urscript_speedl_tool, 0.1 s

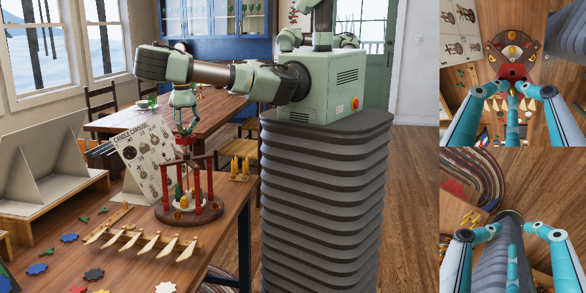R 293 316 1814, 0 100 0, 96 0 -29, 44, tips 0 -30 146, 26 15 147, -26 15 147. L -134 362 1345, 1 100 1, 98 -1 18, 10, tips 0 13 146, 12 -7 146, -10 -6 146. Base. Camera 672, -1 30 95, 100 3 0

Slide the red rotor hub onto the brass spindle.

speedl(in_tool([0.000, 0.000, 0.000, 0.00, 0.00, 0.00]), a=5) # right
rq_move(176) # right
set_thumb([0.000, 0.000, 0.000]) # right
set_index([0.000, 0.000, 0.000]) # right
set_middle([0.000, 0.000, 0.000]) # right
speedl(in_tool([0.006, 0.006, 0.023, 0.00, 0.00, 0.00]), a=5) # left
rq_move(255) # left
set_thumb([0.000, 0.000, 0.000]) # left
set_index([0.000, 0.000, 0.000]) # left
set_middle([0.000, 0.000, 0.000]) # left
set_base([0.000, 0.000, 0.00])
